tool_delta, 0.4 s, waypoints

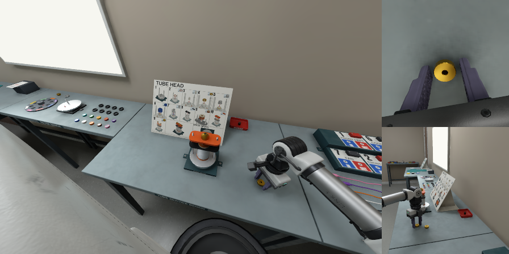R 295 530 236, 0 100 0, -29 0 96, 38. Base. Camera 545, 0 68 74, 100 0 0

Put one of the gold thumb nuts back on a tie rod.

R500500500500500500462 B500500500
